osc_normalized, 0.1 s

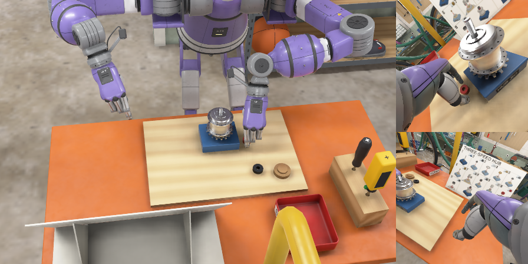R 474 -322 157, -4 26 -97, 99 17 0, 34, tips 15 13 125, 15 81 126, 6 44 74, -10 40 66. L 503 25 30, 0 0 -100, -98 17 0, 22, tips 15 -21 124, 15 -72 125, 6 -43 75, -10 -40 66. Camera 1424 -242 1119, -66 8 -75, 10 99 2

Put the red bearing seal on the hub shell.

[0.000, 0.000, 0.000, 0.000, 0.000, 0.000, 0.29, 0.000, 0.000, 0.000, 0.000, 0.000, 0.000, 0.000, 0.000, 0.000, 0.000, 0.000, 0.000, 0.000, 0.000, 0.000, 0.000, 0.000, 0.000, 0.69, 0.000, -0.009, 0.000, 0.000, 0.006, 0.000, 0.000, 0.000, 0.000, 0.000, 0.000, 0.000]
